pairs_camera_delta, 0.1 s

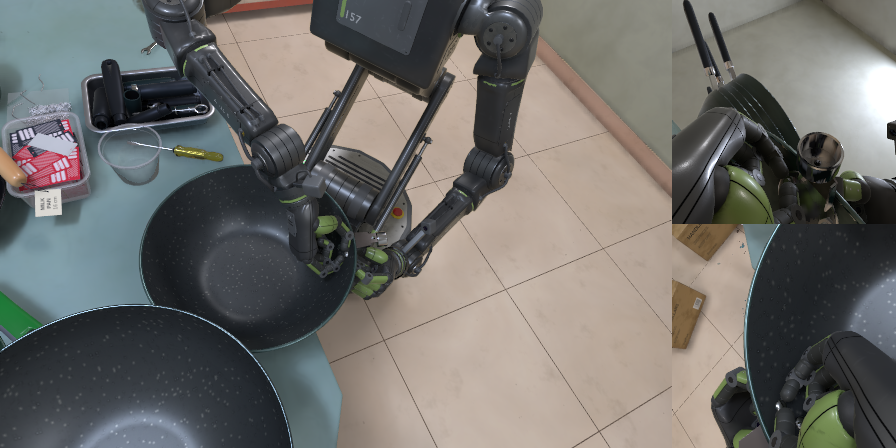R 19 54 770, 76 34 56, -46 88 9, 0, tips 15 35 106, 19 57 107, 7 45 63, -10 43 56, -22 42 51. L 17 58 766, -80 -35 -48, -19 -61 77, 1, tips 20 -35 107, 19 -55 108, 7 -45 63, -10 -43 56, -22 -42 52. Camera 750, 16 -53 -83

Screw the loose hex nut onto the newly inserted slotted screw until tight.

R: position x=+6 y=+2 z=+5 rotation rx=+0.3 ry=+0.0 rz=-0.2 grip=-1 thumb thumb_x=+6 thumb_y=+16 thumb_z=-8 index index_x=+3 index_y=-14 index_z=-8 middle middle_x=+0 middle_y=+0 middle_z=+0 ring ring_x=+0 ring_y=+0 ring_z=+0 little little_x=+0 little_y=+0 little_z=+1 | L: position x=-4 y=-6 z=-5 rotation rx=-0.6 ry=-0.2 rz=+0.0 grip=-1 thumb thumb_x=+2 thumb_y=-25 thumb_z=-17 index index_x=+5 index_y=+22 index_z=-16 middle middle_x=+0 middle_y=+0 middle_z=+0 ring ring_x=+0 ring_y=+0 ring_z=+0 little little_x=+0 little_y=+0 little_z=+0
